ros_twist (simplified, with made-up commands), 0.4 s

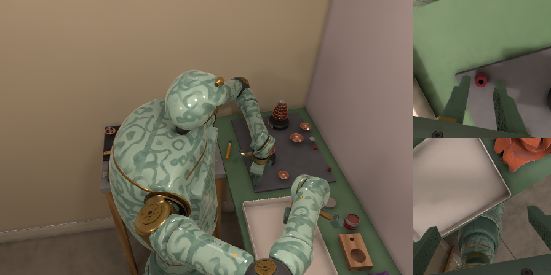R 395 -116 263, 0 0 -100, 0 -100 0, 110. L 275 259 45, 0 0 -100, 16 99 1, 30. Base. Camera 247 -686 1168, -14 71 -69, 98 19 0

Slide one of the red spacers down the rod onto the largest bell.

right_twist: {linear: {x: 0.000, y: 0.000, z: 0.000}, angular: {x: 0.00, y: 0.00, z: 0.00}}
right_gripper: {position: 0.110}
left_twist: {linear: {x: 0.001, y: -0.002, z: -0.030}, angular: {x: 0.00, y: 0.00, z: 0.00}}
left_gripper: {position: 0.030}
cmd_vel: {linear: {x: 0.000, y: 0.000}, angular: {z: 0.000}}
